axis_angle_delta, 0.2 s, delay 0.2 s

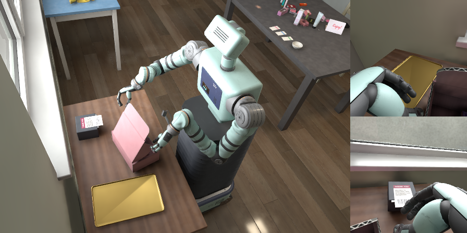R 465 -204 218, 30 44 -85, 75 -65 -7, 18, tips 13 24 105, 18 54 105, 3 55 105. L 408 71 193, 39 -44 -81, -63 -77 12, 19, tips 13 -24 105, 17 -55 105, 3 -55 105. Base. Camera 725 784 1302, -33 -57 -75, -90 42 8

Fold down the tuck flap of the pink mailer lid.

right position: 3.3 0.5 6.3; rotation: -0.63 -0.50 0.60 15.7; gripper: 2.0; thumb: 0.0 0.0 0.0; index: 0.0 0.1 0.0; middle: 0.0 0.1 0.0
left position: 2.5 2.2 -1.6; rotation: -0.22 0.12 -0.97 16.2; gripper: 2.5; thumb: 0.0 0.2 0.0; index: 0.0 -0.2 0.0; middle: 0.0 -0.3 0.0
base: 0.0 0.0 0.0
